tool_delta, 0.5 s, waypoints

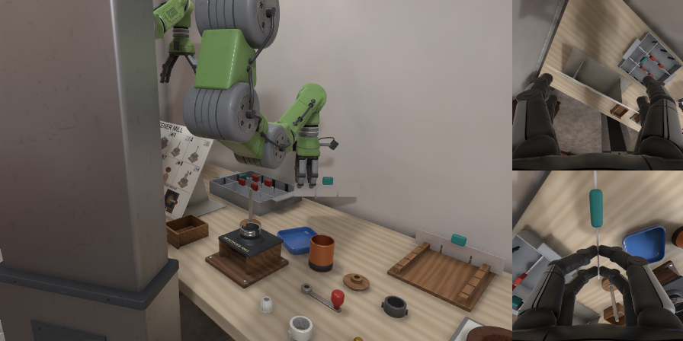R 158 342 977, 0 100 -1, 5 -1 -100, 0, tips 18 -5 145, 18 7 145, -18 7 145, -18 -5 146. L -274 59 1313, 0 100 0, 97 0 -24, 126, tips 18 74 147, 18 -74 147, -18 -74 147, -18 74 147. Base. Camera 475, 1 30 95, 100 -2 0

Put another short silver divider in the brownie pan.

R358364499500500442500t500526483i500463472m500463473r500538471 L500500500500500500500 B500500500
